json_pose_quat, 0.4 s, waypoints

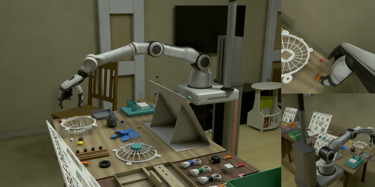R 952 7 102, 3 -8 -100, 100 3 3, 57, tips 21 12 177, 21 120 178, 9 62 106, -14 57 94, -30 56 85. Base. Camera 1069 1789 631, -29 -92 -26, -95 31 -1
{"arm": {"position": [0.952, 0.007, 0.102], "rotation": [0.041, 0.695, 0.718, -0.019], "gripper": 0.057, "thumb": [0.021, 0.012, 0.177], "index": [0.021, 0.120, 0.178], "middle": [0.009, 0.062, 0.106], "ring": [-0.014, 0.057, 0.094], "little": [-0.030, 0.056, 0.085]}, "base": [0.000, 0.000, 0.000]}

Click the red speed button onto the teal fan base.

{"arm": {"position": [0.944, 0.004, 0.080], "rotation": [0.014, 0.748, 0.663, 0.008], "middle": [0.008, 0.062, 0.105]}}
